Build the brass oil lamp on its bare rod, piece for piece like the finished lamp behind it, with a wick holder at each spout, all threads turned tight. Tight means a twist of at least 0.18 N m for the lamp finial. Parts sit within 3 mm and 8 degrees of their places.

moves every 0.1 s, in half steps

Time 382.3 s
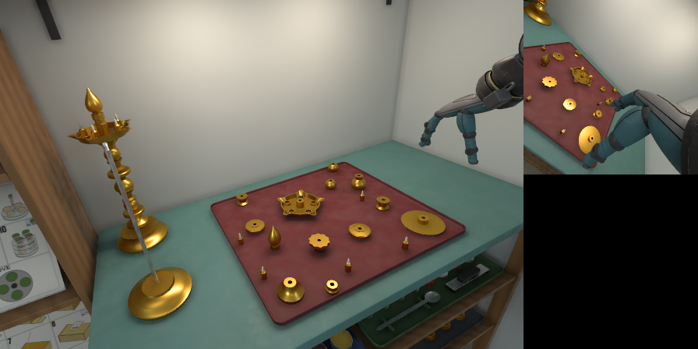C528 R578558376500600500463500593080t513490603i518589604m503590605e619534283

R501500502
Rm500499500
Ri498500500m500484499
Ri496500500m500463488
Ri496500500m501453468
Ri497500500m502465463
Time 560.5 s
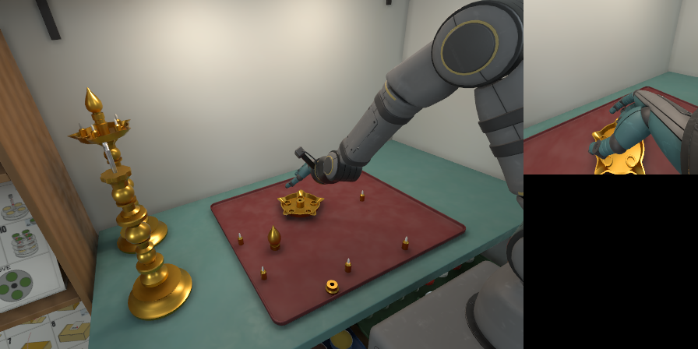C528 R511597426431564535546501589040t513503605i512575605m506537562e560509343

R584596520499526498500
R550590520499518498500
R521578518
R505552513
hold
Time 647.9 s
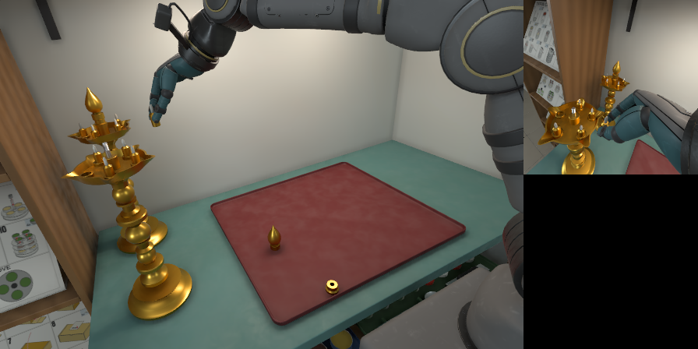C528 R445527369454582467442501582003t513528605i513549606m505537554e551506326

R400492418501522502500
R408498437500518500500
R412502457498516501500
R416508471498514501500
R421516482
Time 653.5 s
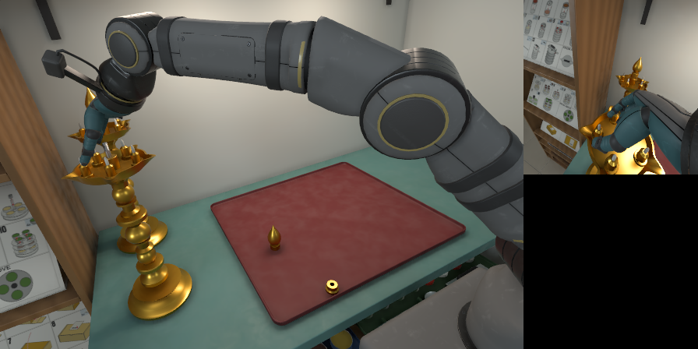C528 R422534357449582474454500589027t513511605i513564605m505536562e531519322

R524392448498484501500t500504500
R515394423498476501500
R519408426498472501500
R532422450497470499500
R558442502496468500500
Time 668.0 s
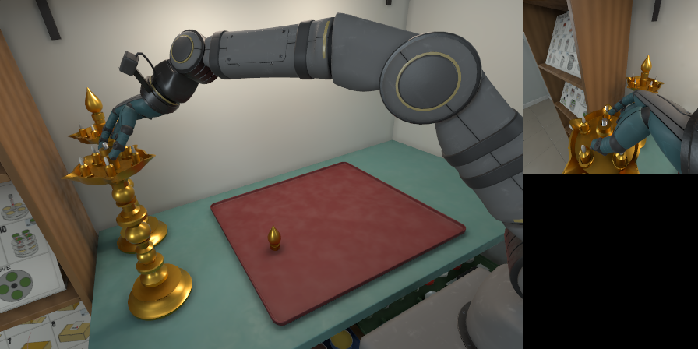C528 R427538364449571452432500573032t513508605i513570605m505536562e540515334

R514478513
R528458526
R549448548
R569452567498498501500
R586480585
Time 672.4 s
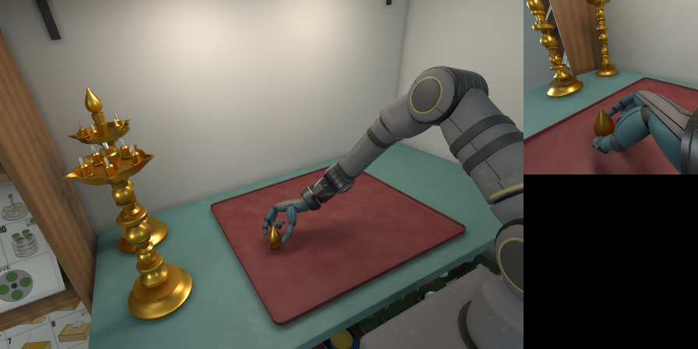C528 R493617393456564437418500557028t513511605i513567605m505537562e567531367

hold
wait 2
Rt500503500i500497500
Rt500505500i500495500
Rt500505500i500495500
Rt500505500i500495500
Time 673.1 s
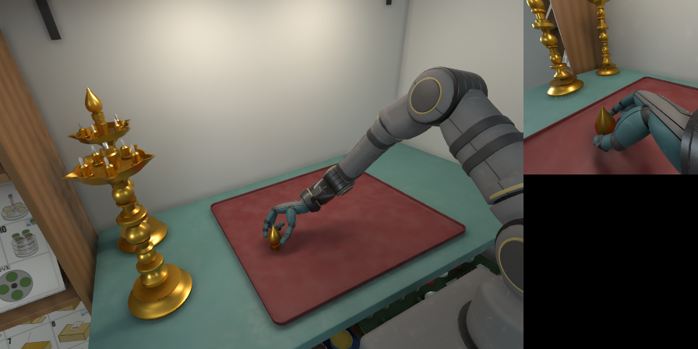C528 R492617393456564437418500557023t513515605i513564605m505537562e567531367

Rt500504500i500495500
Rt500504500i500495500
Rt500499500i500495500
Rt500504499i500496499
Rt501509498i501492498m500500498
Rt501514497i502488497m500500497
R500494500
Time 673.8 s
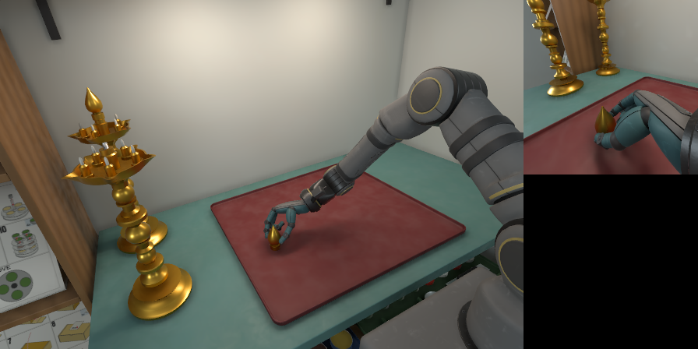C528 R492617393456564437418500557017t513517604i513559605m505537561e567531367

R498472501t501513497i501488497m500500497
R495444503
R486410503500504500500t501511498i501489497m500500497
R472386504500506500500t501507499i501493499
R453372505500512500500t501508499i501492499m500500497
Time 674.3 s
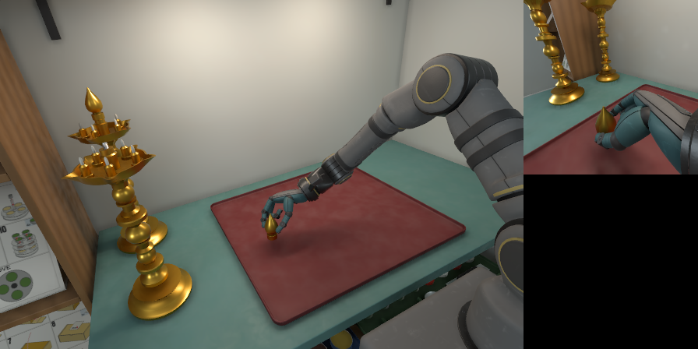C528 R491607393455564438419500558017t512518604i513559605m506537557e567525363

R438366507500514500500t501510498i501491498
R429364507500518500500t502511498i502489497m500500498
R423364506500520500500t502512498i502488497m500501498
R421364507500522500500t502513497i502488497
R421362507500522500500
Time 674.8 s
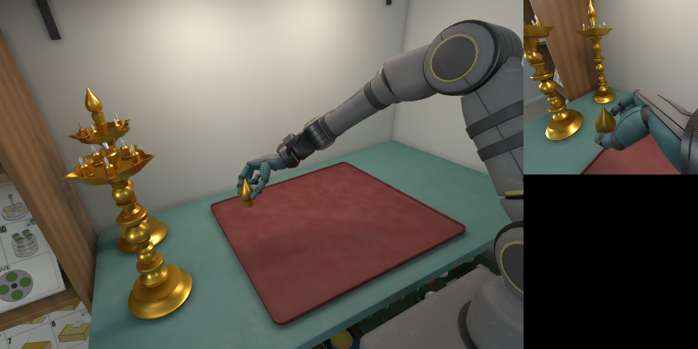C528 R477581395449565443426500567018t512518604i513559605m506538553e564514352

R422362504500522500500
R422362500501522502500
R422364491501522502500
R419368481499522503500
R417372466499522503500
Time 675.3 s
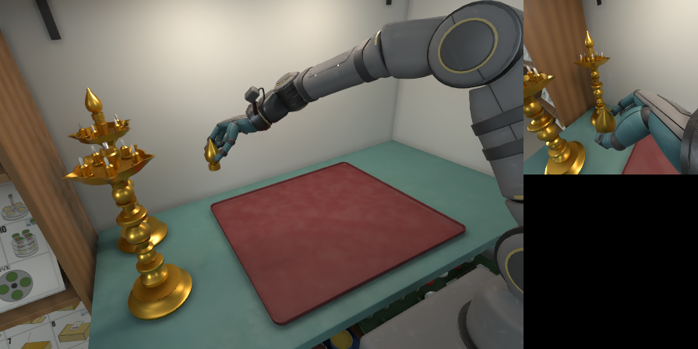C528 R461556395442565451436500577017t512518604i513559605m506538553e559510343

R418376451499520503500
R419382435501518502500
R421388423500516500500
R425398409500514500500
R429408404500512500500
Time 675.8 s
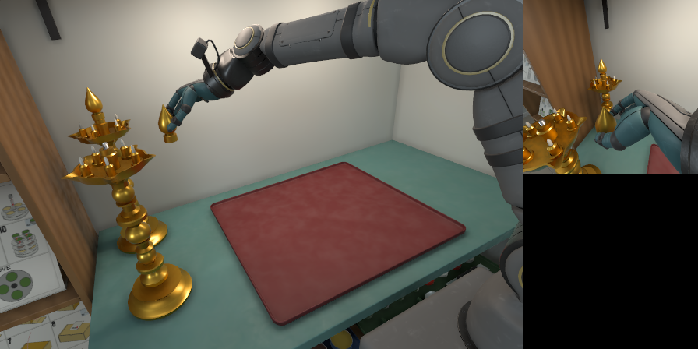C528 R447536385437565457444501583017t512518604i513559605m506538553e553508334

R441424409501510502500
R453442423
R472462449
hold
hold
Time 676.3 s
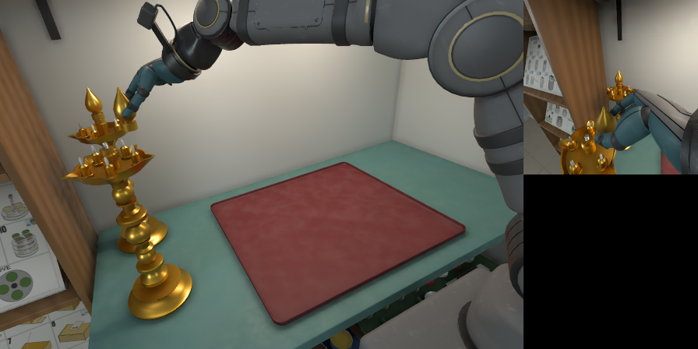C528 R436523369434565461449500586017t512518604i513559605m506538553e550507328

hold
hold
hold
R503498501
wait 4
R504498503
Rt503513498i501488497
hold
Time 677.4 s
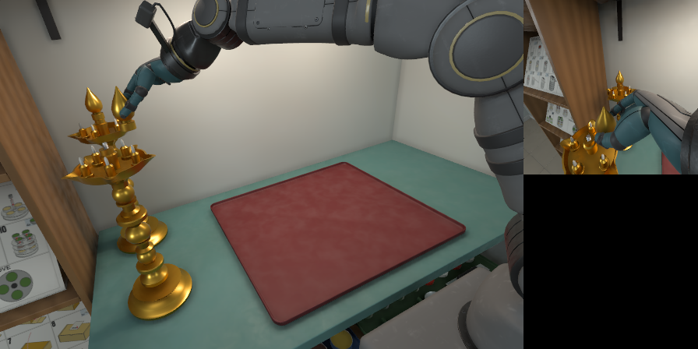C528 R436523369434565461449500586017t513518604i513559605m506538553e550507328

hold
hold
R489498492
R475498484
R460498474
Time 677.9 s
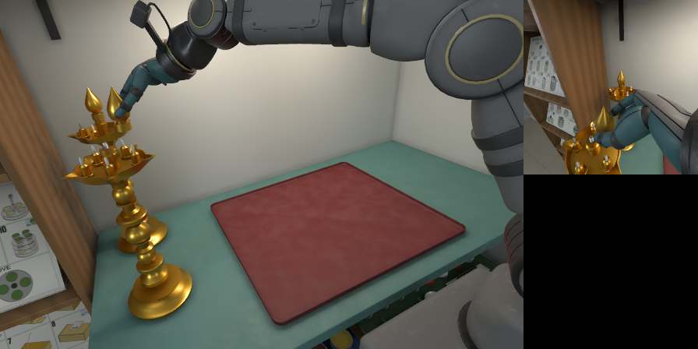C528 R434523368434565461449500586017t514518605i513559605m506538553e549508328

R454500470
R458506473
R468510479
R483510489
R493504495t500513497
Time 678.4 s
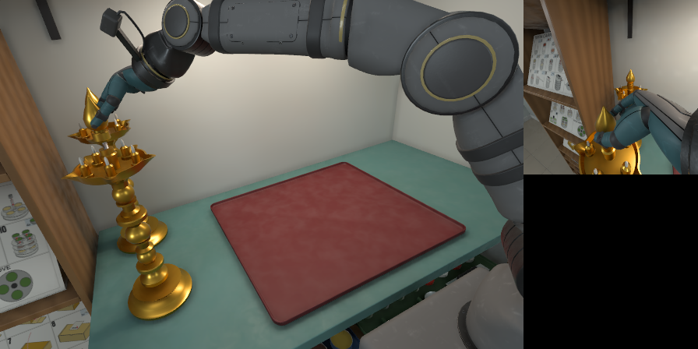C528 R427525363434565461449500586017t514518605i513559605m506538553e543511328

hold
hold
hold
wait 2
R504500503
R502504504
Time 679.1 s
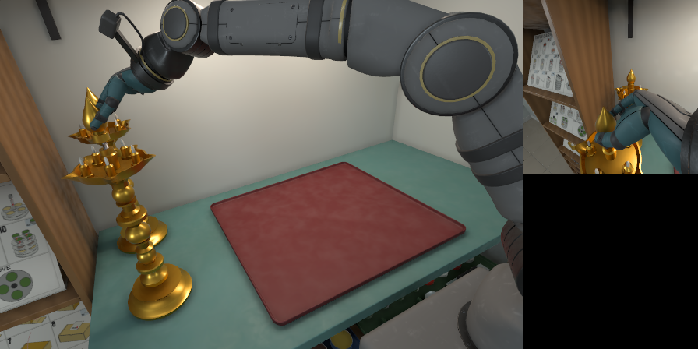C528 R426525363434565461449500586017t513518605i513559605m506538553e543511328

R502506504
R502506504
R504506503
R504506503
R504508503
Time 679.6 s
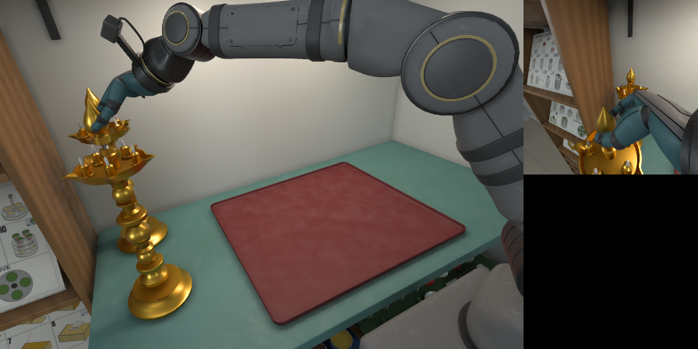C528 R426526363434564461449500586017t513518605i513559605m506538553e543511328

R503512501
R503496501
hold
hold
hold
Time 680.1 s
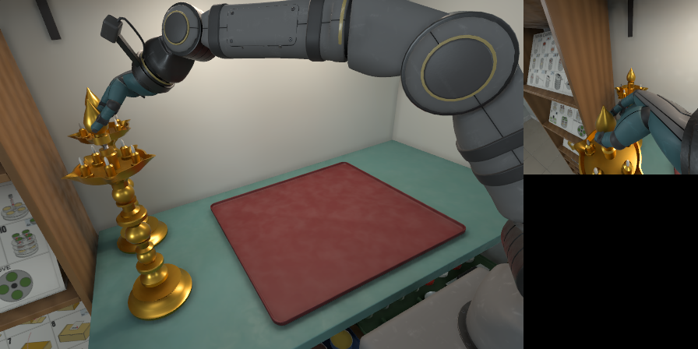C528 R426526363434565461449500586017t513519604i513559605m506538553e543511328

hold
hold
R504494503
R504492503
hold
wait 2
